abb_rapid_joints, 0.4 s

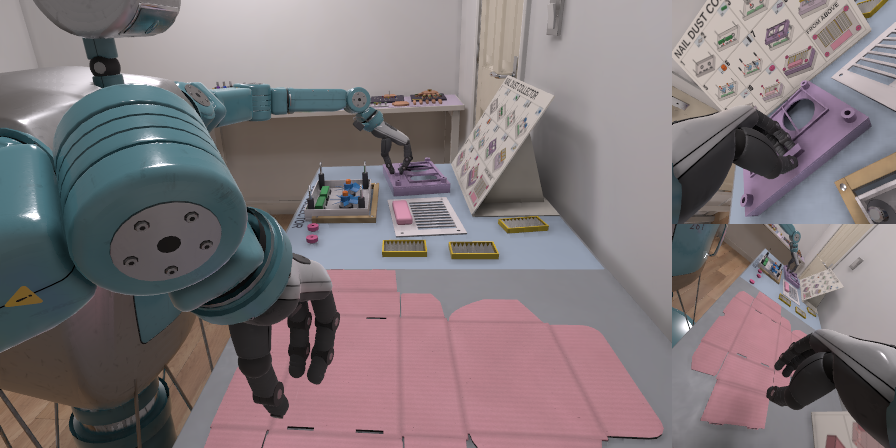R joints 93 86 -63 114 120 -76 -41, 432 -334 166, 0 0 -100, 34 94 0, 26, tips 15 26 124, 24 67 126, 6 67 125. L joints 57 84 -46 64 99 -49 -18, 515 666 41, 0 0 -100, -99 -14 0, 7, tips 15 -36 124, 24 -59 125, 6 -59 125. Torso joints 169. Base. Camera 514 -613 418, -13 91 -39, 99 11 -6
T_ROB_R: MoveAbsJ [93.5,86.2,-62.9,114.0,120.0,-76.3,-41.4], vmax, fine, tool0;
T_ROB_R: g_MoveTo 26.0;
T_ROB_R: Set_thumb [15.4,26.4,124.3];
T_ROB_R: Set_index [24.2,67.5,125.7];
T_ROB_R: Set_middle [6.3,67.3,125.1];
T_ROB_L: MoveAbsJ [57.3,84.4,-46.2,64.5,98.9,-48.8,-17.7], vmax, fine, tool0;
T_ROB_L: g_MoveTo 7.1;
T_ROB_L: Set_thumb [15.3,-36.5,124.1];
T_ROB_L: Set_index [23.9,-58.6,125.2];
T_ROB_L: Set_middle [5.8,-58.7,125.0];
Set_torso [169.4];
Set_base [0.0,0.0,0.0];

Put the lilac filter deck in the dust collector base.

T_ROB_R: g_MoveTo 26.3;
T_ROB_R: Set_thumb [15.4,26.5,124.3];
T_ROB_R: Set_index [24.1,67.5,125.7];
T_ROB_R: Set_middle [6.2,67.4,125.0];
T_ROB_L: MoveAbsJ [63.6,86.3,-41.4,66.8,94.4,-59.0,-15.5], vmax, fine, tool0;
T_ROB_L: g_MoveTo 0.0;
T_ROB_L: Set_thumb [16.4,-50.7,119.3];
T_ROB_L: Set_index [22.8,-51.0,122.5];
T_ROB_L: Set_middle [5.4,-51.0,121.9];
